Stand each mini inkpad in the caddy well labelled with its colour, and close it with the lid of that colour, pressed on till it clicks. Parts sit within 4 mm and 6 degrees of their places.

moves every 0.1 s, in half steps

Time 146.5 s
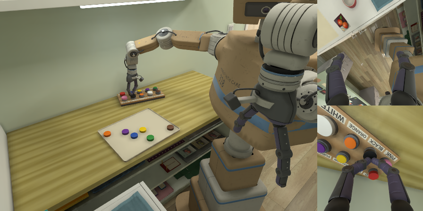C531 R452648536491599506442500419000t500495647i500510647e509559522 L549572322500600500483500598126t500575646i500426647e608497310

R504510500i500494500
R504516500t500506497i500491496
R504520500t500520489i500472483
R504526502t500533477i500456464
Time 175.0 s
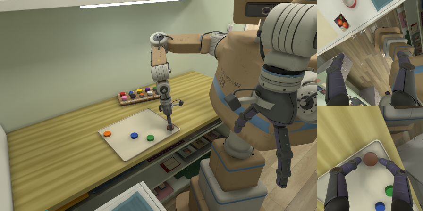C531 R511659456514599501508500400041t500471646i500529647e500562501 L549572322500600500483500598126t500575646i500426647e608498310

R504508502t500505500i500495500
Rt500505500i500495500
R502502502
R502500502t500506500i500495500
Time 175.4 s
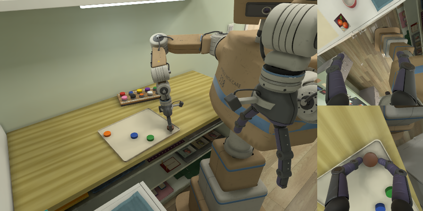C531 R511660456514599501508500400036t500474647i500527647e500562501 L549572322500600500483500598126t500575646i500426647e608498310

R502490502i500494500
R502474504t500503499i500496499
R501452510t500507497i500488496
R498440520t500512495i500481493
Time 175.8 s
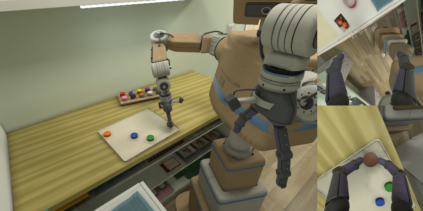C531 R511654457514599501508500400034t500476646i500526647e501559503 L549572322500600500483500598126t500575646i500426647e608498310

R494438547500502500500t500514495i500479493e519452548
R487444576
R483460596500502498500
R482474606502504498500
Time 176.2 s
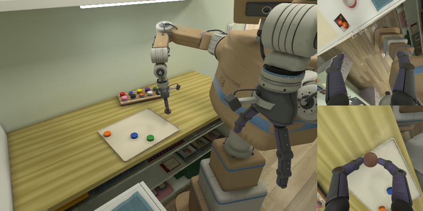C531 R508643472514599500507499400032t500477646i500525646e508550518 L549572322500600500483500598126t500575646i500426647e608497309

R482486608
R482492608502502500500
R483496610
R481498610502502502500e556504557
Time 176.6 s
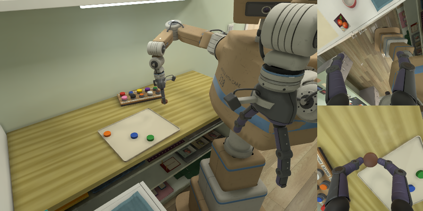C531 R504641499514599500504499400032t500477646i500525646e521551536 L549572322500600500483500598126t500575646i500426647e608497309

R480498608502504502500e551504545
R481498610e543506534
R481498612502502500500
R479500611502502502500
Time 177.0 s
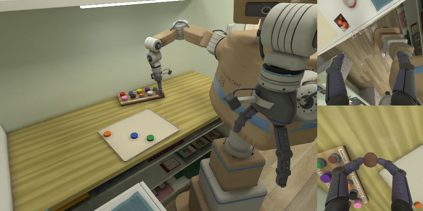C531 R499641523514599499502499400032t500477646i500525646e532552545 L549572322500600500483500598126t500575646i500426647e608497310

R479504611502502502500
R480508606504502502500
R483516598504502502500
R485520578504502502500
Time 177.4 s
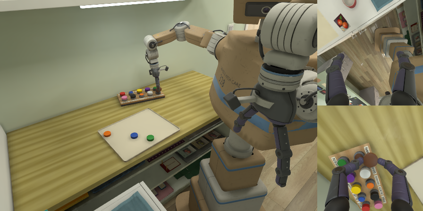C531 R496645545514599499500499400032t500477646i500525646e535555547 L549572322500600500483500598126t500575646i500426647e608497310

R489522553
R493522533502502502500
R496516517
R499508506
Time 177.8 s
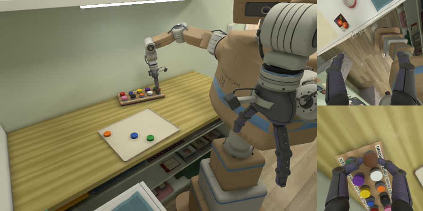C531 R494649551514599499499499400032t500477646i500525646e532557545 L549572322500600500483500598126t500575646i500426647e608497310

R500502500502500500500
hold
R502496498
hold
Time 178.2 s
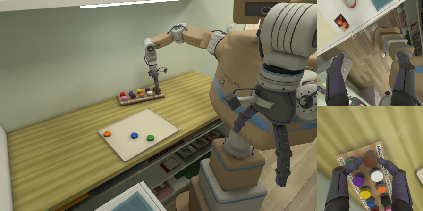C531 R494650552514599500499500400032t500477646i500525646e531557545 L549572322500600500483500598126t500575646i500426647e608497310

hold
hold
R502494496
hold
hold
R502496498
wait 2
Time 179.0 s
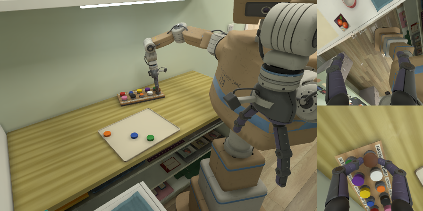C531 R494650551514599500499500400032t500477646i500525646e531557545 L549572322500600500483500598126t500575646i500426647e608497310

R504500500t500511497i500484495
R504504500t500507498i500489497
R504508500t500502499i500496499
R502510500t500499500i500501500
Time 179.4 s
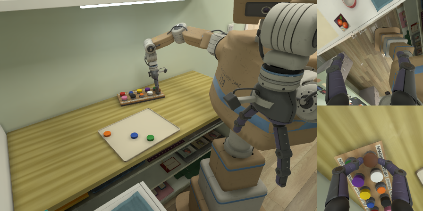C531 R494651552514599500499500400033t500476646i500526646e531557545 L549572322500600500483500598126t500575646i500426647e608497310

R502506498t500497500i500503500
R502502498t500496500i500504500
R504498498
R504492498t500497500
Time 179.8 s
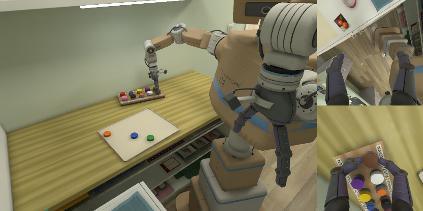C531 R494653552514599500499500400041t500472646i500529647e531558545 L549572322500600500483500598126t500575646i500426647e608497310

R504482498500500502500t500498500
R502476498t500505500i500495500
R502476500500500504500t500505500
R502482498t500505500
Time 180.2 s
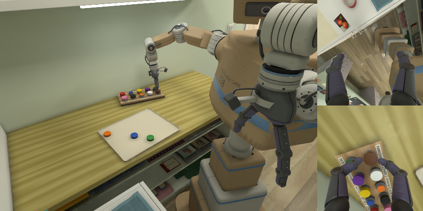C531 R494649552512599500499500400036t500474646i500527647e533557546 L549572322500600500483500598126t500575646i500426647e608497310

R504490498500500502500t500505500i500495500
Rt500505500i500495500
Rt500505500i500495500
Rt500505500i500495500
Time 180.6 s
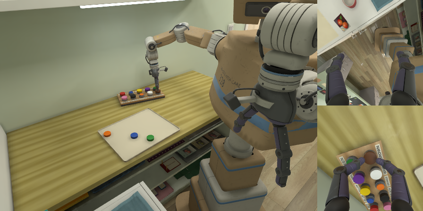C531 R494648551511599500499500400025t500480646i500521647e534557547 L549572322500600500483500598126t500575646i500426647e608497310

Rt500505500i500495500
Rt500505500i500495500
Rt500505500i500495500
Rt500505500i500495500
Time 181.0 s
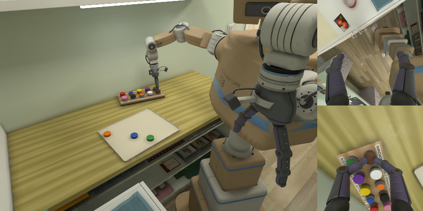C531 R494648551511599500499500400015t500485646i500517647e534557547 L549572322500600500483500598126t500575646i500426647e608497310

Rt500505500i500495500
Rt500505500i500495500
Rt500505500i500495500
Rt500505500i500495500
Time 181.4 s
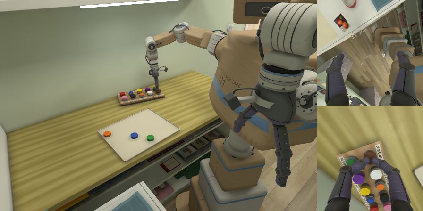C531 R494648551511599500499500400002t500492646i500511647e534557547 L549572322500600500483500598126t500575646i500426647e608497310

Ri500495500
R502500498500500502500i500495500
R502502498t500509496i500487494
R504504500500500502500t500519490i500474485
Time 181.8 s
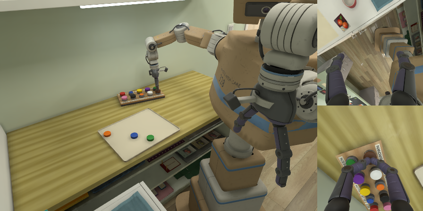C531 R494649551511599500499500400000t500494646i500507647e535557547 L549572322500600500483500598126t500575646i500426647e608497310

R504508500500500502500t500512494i500483491
R502514498t500504498i500494497
R502518498t500514493i500479489
R504524500t500528482i500461471
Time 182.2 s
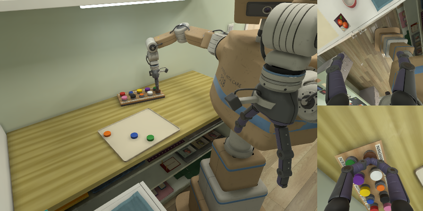C531 R494650551510600500499500400000t500495645i500506646e535557547 L550572322500600500483500598126t500575646i500426647e607497310

R504524500t500537470i500450452
Ri500451453
Rt500536472i500451454
hold
Rt500535473i500451455
R502508502t500526481i500460468
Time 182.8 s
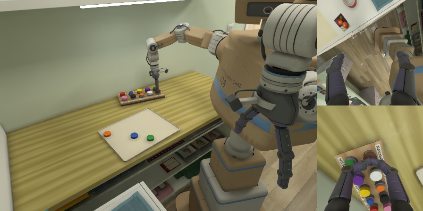C531 R494650551509600501499501400000t500497644i500506645e535558547 L550573322500600500483500598126t500575646i500426647e607497310

R502494502t500500496i500489492
R502482502t500476502i500519501
R504472498t500472502i500526502
R502466482500500502500
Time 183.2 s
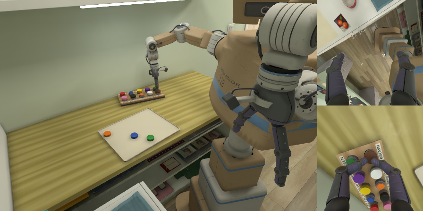C531 R494648551510600500499500400020t500479645i500516645e536557548 L549572322500600500483500598126t500575646i500426647e608497310

R495464464500502504500
R486470439500502504500
R482480417500502504500i500503500
R479488406501504506500
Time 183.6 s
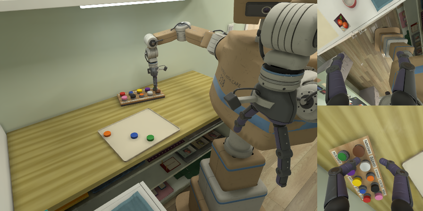C531 R491642539507600501498501400047t500468646i500531647e535555547 L549572322500600500483500598126t500575646i500426647e608497310

R478490400499504508500
R478494400499504510500
R478496398499504510500e459488468
R476496398499504508500e454484464
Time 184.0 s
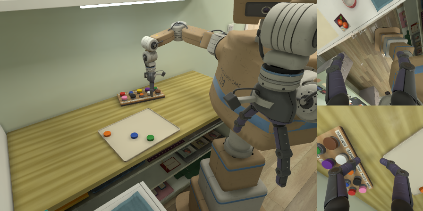C531 R485641518500600501495501400048t500468646i500532647e528553542 L549572322500600500483500598126t500575646i500426647e608497310

R476496398499504508500
R476498398499504508500
R476496400499504510500
R478498400499504510500
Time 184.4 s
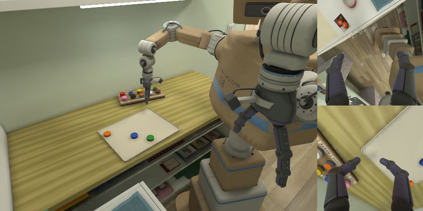C531 R479641496494600501492501400048t500468646i500532647e516552531 L549572322500600500483500598126t500575646i500426647e608498310

R478498400499504510500
R476496400499504508500e452494424
R476498402499506508500e456496416
R476500402501504510500e462498415
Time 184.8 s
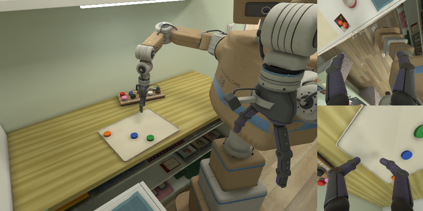C531 R474641477488599502489500401048t500468646i500532647e506551515 L549572322500600500483500598126t500575646i500426647e608497310

R478502400501504510500
R476508402501504510500
R476516402499504510500
R482526415499504510500
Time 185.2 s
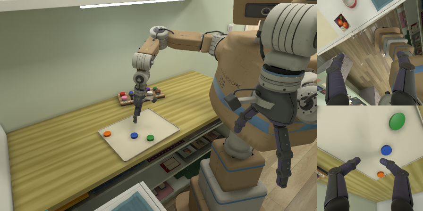C531 R467644453481598503485500401048t500468646i500532647e500553495 L549572322500600500483500598126t500575646i500426647e608498310

R485534433501504510500
R490534457501504508500
R495528474501502506500
R499520490
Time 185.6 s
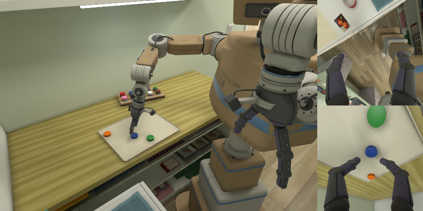C531 R464651441476597505482501402048t500468646i500532647e498559482 L549573322500600500483500598126t500575646i500426647e608498310

R500512498498500504500
hold
hold
R502498502500500500500
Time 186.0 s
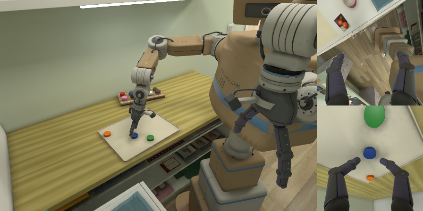C531 R464653441474597505482500402048t500468646i500532647e498560482 L549572322500600500483500598126t500575646i500426647e608498310

hold
hold
R502512504
R501532506t500503500i500496500
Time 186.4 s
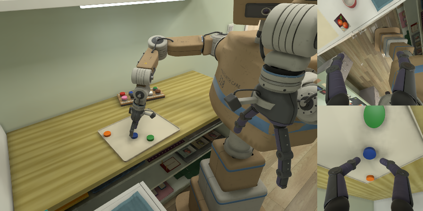C531 R464654441475597505482500402048t500468646i500532647e498561481 L549572322500600500483500598126t500575646i500426647e608498310

R501536506t500505500i500495500
R502522504i500495500
R504510502t500505500i500495500
Rt500505500i500495500
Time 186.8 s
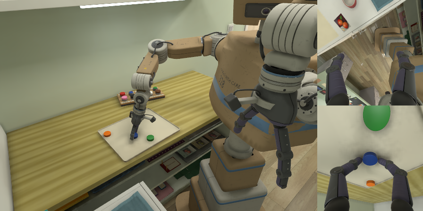C531 R464659441474597505482500402038t500473646i500528647e499565481 L549572322500600500483500598126t500575646i500426647e608498310

Rt500505500i500495500
Rt500500501i500498500
R502492504t500504499i500493498
R502480504t500509497i500485496e500482498
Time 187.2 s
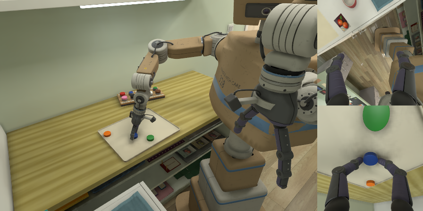C531 R464659441475597505482500402035t500475647i500526647e499565481 L549573322500600500483500598126t500575646i500426647e608498310

R501460508t500512496i500482495
R501444514t500507497i500489497
R498440536t500505498i500492498
R492440563
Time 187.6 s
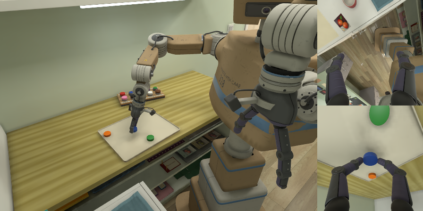C531 R464649445474597505482500402033t500475646i500525646e498557486 L549573322500600500483500598126t500575646i500426647e608498310

R488452584t500507498i500491497
R487468596t500508498i500489497
R486480602t500506499i500493498e517484577
R486488600e521490572
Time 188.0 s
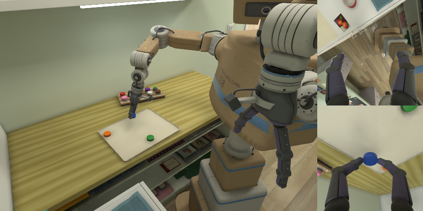C531 R461642461474597504482500402033t500475646i500525646e501552504 L549572322500600500483500598126t500575646i500426647e608498310

R486494602e525496572
R486496604i500492498e529500570
R486498604e530502563
R484498604e532500557
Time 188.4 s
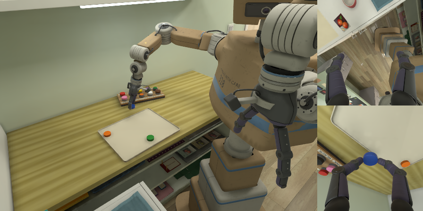C531 R457641486475597504482500402033t500475646i500525646e508552519 L549572322500600500483500598126t500575646i500426647e608498310

R484496602
R486496600
R486496600
R486498600
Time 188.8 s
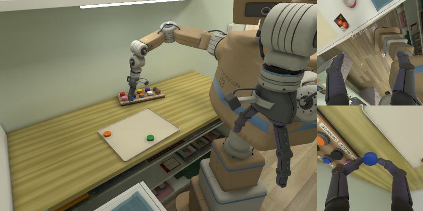C531 R454641509475597504482500402033t500475646i500525646e515552530 L549572322500600500483500598126t500575646i500426647e608498310

R486498602
R488500600
R486504602
R486508600
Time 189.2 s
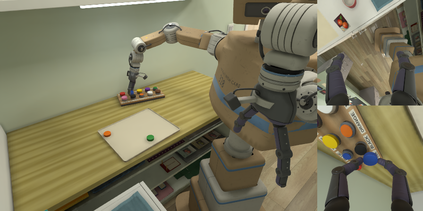C531 R451642528475597504482500402033t500475646i500525646e518555534 L549572322500600500483500598126t500575646i500426647e608498310

R486514586t500507498i500490498
R489520575t500506498i500491498
R493522553t500507497i500489497
R497520532t500506498i500491498
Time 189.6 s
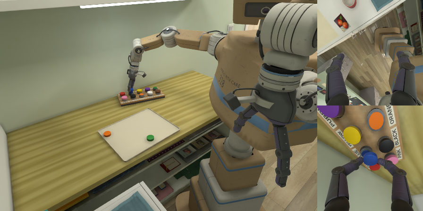C531 R448647548475597504482499402033t500476646i500525646e516560531 L549572322500600500483500598126t500575646i500426647e608498310

R500514516t500505499i500492498
R503508508
hold
hold
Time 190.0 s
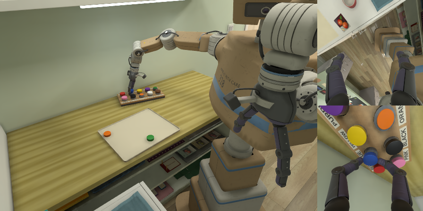C531 R447650550475597505482500402033t500475646i500525646e515562530 L549572322500600500483500598126t500575646i500426647e608498310

hold
R502500496t500505499i500493499
R500504496t500503499i500496499
R500508496t500501500i500498500
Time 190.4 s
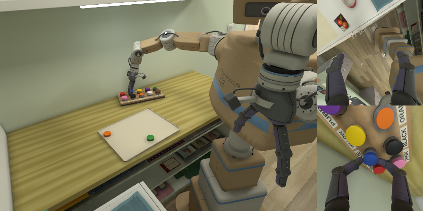C531 R447651550475597505482500402034t500475646i500526647e514563529 L549572322500600500483500598126t500575646i500426647e608498310

R502508498t500499500i500501500
R504506498t500497500i500503500
Rt500496500i500504500
hold
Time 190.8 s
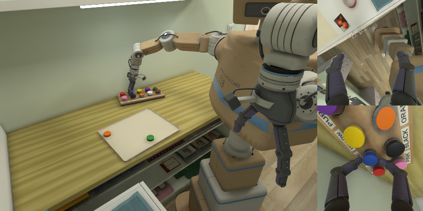C531 R447652550475597505482500402039t500472646i500528647e514564529 L549572322500600500483500598126t500575646i500426647e608498310

R504492500t500497500
R504484498
R504476498t500505500i500495500
R504476498t500505500
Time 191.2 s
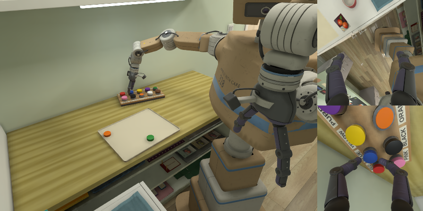C531 R447650550474597505482500402039t500472646i500528647e514562530 L549572322500600500483500598126t500575646i500426647e608498310

R504480498t500505500i500495500
Rt500505500i500495500
Rt500505500i500495500
Rt500505500i500495500
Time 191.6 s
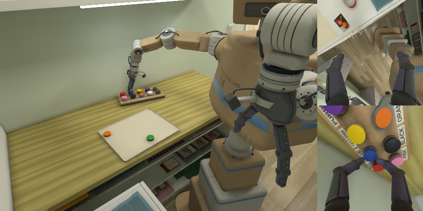C531 R447648550475597505482500402028t500478646i500523647e515561530 L549572322500600500483500598126t500575646i500426647e608498310

Rt500505500i500495500
Rt500505500i500495500
Rt500505500i500495500
Rt500505500i500495500
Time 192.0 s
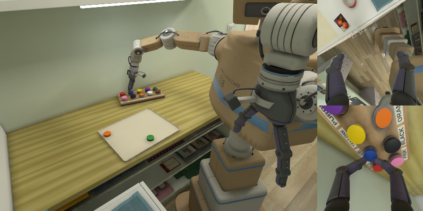C531 R447648550475597505482500402015t500484646i500517647e515561530 L549572322500600500483500598126t500575646i500426647e608498310

Rt500505500i500495500
Rt500505500i500495500
Rt500505500i500495500
Rt500505500i500495500
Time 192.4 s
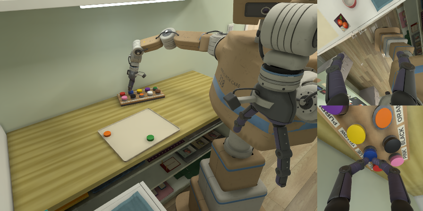C531 R447648550475597505482500402004t500491646i500511647e515561530 L549572322500600500483500598126t500575646i500426647e608498310

Rt500505500i500494500
R504498498t500504500i500494500
R506500497t500503499i500496498
R504502498t500515492i500478488
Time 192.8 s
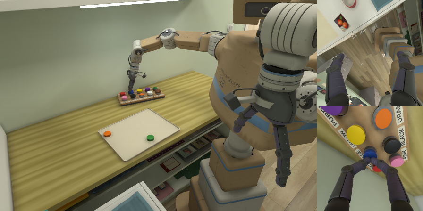C531 R447649550475597505482500402000t500494646i500508647e515561530 L549572322500600500483500598126t500575646i500426647e608498310

R504502498
R504506498t500508497i500489495
R502514500t500503499i500495498
R502520500t500514493i500479489
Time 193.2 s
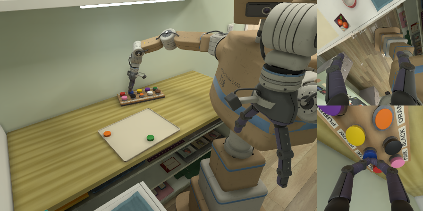C531 R447650550474597505482500402000t500495645i500507646e515562530 L550572322500600500483500598126t500575646i500426647e608498310

R502524498t500528482i500460471
R500524498t500537470i500450452
Rt500536471i500450453
R502524500
Ri500451454
R502522500t500535473
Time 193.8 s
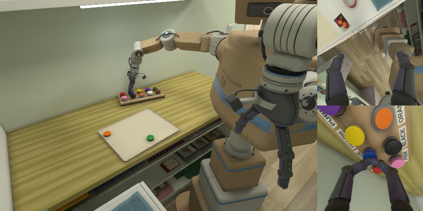C531 R447650549474596505482500402000t500497644i500506645e514563529 L550573322500600500483500598126t500575646i500426647e607498310

R504510500t500526481i500459467
R504496500t500500497i500488492
R504484500t500476502i500519501
R504474498t500472502i500527502
